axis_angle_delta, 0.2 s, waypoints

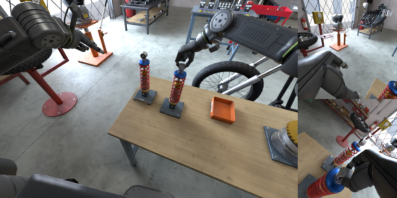R 614 -43 310, 0 0 -100, 24 97 0, 1, tips 13 32 103, 15 53 104, 5 36 58, -8 34 52, -18 33 47. L 537 300 401, 52 -45 -73, -66 -75 0, 43, tips 13 0 104, 13 -75 107, 5 -36 62, -8 -34 55, -18 -33 50. Base. Camera 131 14 615, 65 13 -75, 20 -98 0

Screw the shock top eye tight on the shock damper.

right position: -0.1 0.1 0.2; rotation: 0.00 -0.02 -1.00 29.5; gripper: 0.0; thumb: 0.4 2.8 -1.3; index: 0.1 -1.7 -0.7; middle: 0.0 0.0 -0.3; ring: 0.0 0.0 -0.1; little: 0.1 0.0 -0.2
left position: 0.0 0.1 0.0; rotation: -0.97 -0.03 0.26 0.1; thumb: 0.0 0.0 0.0; index: 0.0 -0.3 -0.2; middle: 0.0 0.0 0.0; ring: 0.0 0.0 0.0; little: 0.0 0.0 0.0
base: 0.0 0.0 0.0
